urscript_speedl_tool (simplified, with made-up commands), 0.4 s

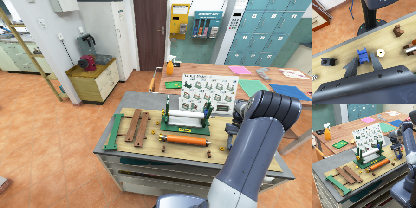R 433 615 342, -14 82 -55, -97 0 24, 40. Base. Camera 662, 0 66 75, 100 0 0

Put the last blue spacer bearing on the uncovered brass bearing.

speedl(in_tool([0.000, 0.001, 0.000, 0.00, 0.00, 0.00]), a=5)
rq_move(213)
set_base([0.000, 0.000, 0.000])
